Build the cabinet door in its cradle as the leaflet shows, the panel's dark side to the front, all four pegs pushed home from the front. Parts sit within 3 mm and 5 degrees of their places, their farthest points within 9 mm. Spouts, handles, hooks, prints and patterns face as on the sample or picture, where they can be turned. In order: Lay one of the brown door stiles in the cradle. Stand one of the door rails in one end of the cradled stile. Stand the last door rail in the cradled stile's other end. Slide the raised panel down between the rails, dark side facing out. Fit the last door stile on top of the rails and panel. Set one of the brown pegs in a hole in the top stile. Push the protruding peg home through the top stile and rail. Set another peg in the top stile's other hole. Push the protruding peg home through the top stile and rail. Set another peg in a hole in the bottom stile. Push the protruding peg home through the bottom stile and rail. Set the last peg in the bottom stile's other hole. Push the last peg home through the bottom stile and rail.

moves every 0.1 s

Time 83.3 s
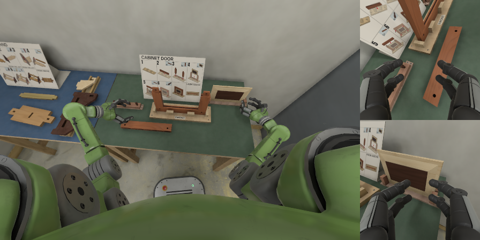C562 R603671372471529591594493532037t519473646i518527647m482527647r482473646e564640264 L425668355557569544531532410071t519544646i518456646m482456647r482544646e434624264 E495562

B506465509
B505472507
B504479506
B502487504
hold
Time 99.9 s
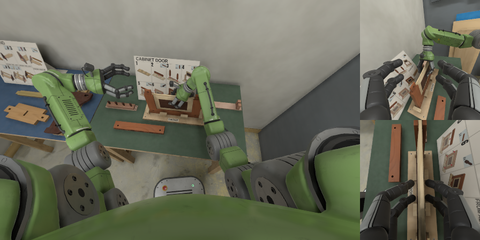C562 R492660367449586507512499599026t518479646i518521646m482520646r482480646e542624290 L447605354591527532528518406071t519544646i518456646m482456647r482544646e433606271 E495562

Rt500496500m500505500
R501499499t500499500i500501500
hold
Rr500500501
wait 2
R503492499t500493500i500506500m500507500r500494500 L498507497501500504500
R505484498t500492500i500507500m500508500r500492500 L495515496501499508500
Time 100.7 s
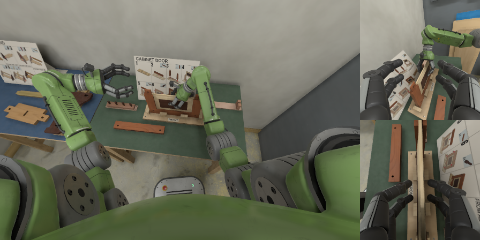C562 R493659367449586507512499599033t518475646i518524646m482524646r482476647e542624290 L447606354590529532527520406071t519544646i518456646m482456647r482544646e433606271 E495562

R506478498e501496503 L492522495501499511500
R507474498e501495505 L491527494501499514500
R507468499500500501500e501490507 L489533494502500517500
R507462501500500502500i500501500e501486511 L487536493502500519500
R505459503499499503500 L487538493502499519500
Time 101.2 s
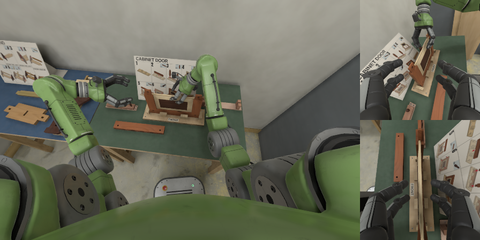C562 R496644367448585508513499599045t518469646i518530646m482531646r482469647e542620292 L441622351579551534522529407071t519544646i518456646m482456647r482544646e434610268 E495562

R502457507498498505500 L487539493501499520500
R499453511498498508500 L487538493501499520500
R496451514498498510500 L487538493502499520500
R495453514498498511500 L487538493502499520500
R495457513499498511500 L487539492502499520500
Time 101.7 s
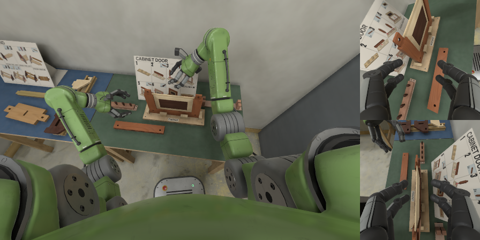C562 R494619373436577502509504600046t518469646i518531646m482531646r482469647e544606303 L433644348556574537512538408071t519544646i518456646m482456647r482544646e439619262 E495562

R497465511499499509500 L487539492502499520500
R498474507499499506500 L487539493501499520500
R498484503500499504500e501494510 L487539493501499520500e507509493
R499491501 L487539492502499519500
R500497500500500501500 L489537492503499518500
